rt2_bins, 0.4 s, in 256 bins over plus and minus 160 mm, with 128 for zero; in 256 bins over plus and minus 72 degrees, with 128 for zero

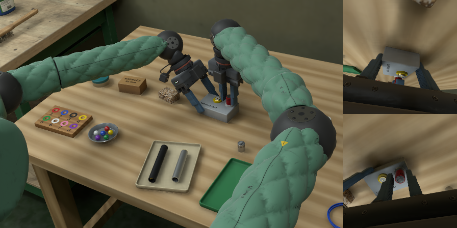R 964 157 57, 0 0 -100, -18 -98 0, 28. L 955 229 25, -1 -61 -79, 100 -2 0, 70. Camera -45 -472 900, 61 52 -60, 58 -81 -11

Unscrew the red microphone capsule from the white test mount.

0 128 128 127 128 128 42 189 128 128 128 128 128 128 117
